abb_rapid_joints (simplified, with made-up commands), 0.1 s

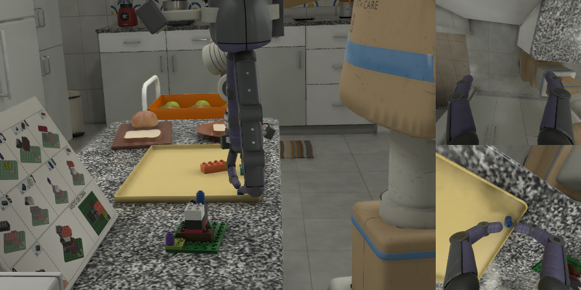R joints 81 49 -121 115 -57 -22 45, 277 -320 23, 1 0 -100, -29 96 0, 18, tips 0 -17 130, 0 18 131. L joints 142 -11 124 113 49 38 -101, 334 424 324, 0 0 -100, 0 -100 0, 126, tips 0 75 146, 0 -74 147. Torso joints 531. Base. Camera 383 944 473, -5 -96 -26, -100 6 -4
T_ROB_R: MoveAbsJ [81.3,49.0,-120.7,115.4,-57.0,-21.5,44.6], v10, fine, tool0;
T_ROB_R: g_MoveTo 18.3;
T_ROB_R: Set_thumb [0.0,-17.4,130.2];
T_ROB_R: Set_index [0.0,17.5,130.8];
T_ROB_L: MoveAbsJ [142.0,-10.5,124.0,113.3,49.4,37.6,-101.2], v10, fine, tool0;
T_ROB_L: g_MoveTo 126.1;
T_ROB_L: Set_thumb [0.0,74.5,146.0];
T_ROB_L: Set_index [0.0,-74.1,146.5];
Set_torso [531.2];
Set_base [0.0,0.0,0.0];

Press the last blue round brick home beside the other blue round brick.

T_ROB_R: g_MoveTo 9.0;
T_ROB_R: Set_thumb [0.0,-12.5,130.1];
T_ROB_R: Set_index [0.0,12.9,130.6];
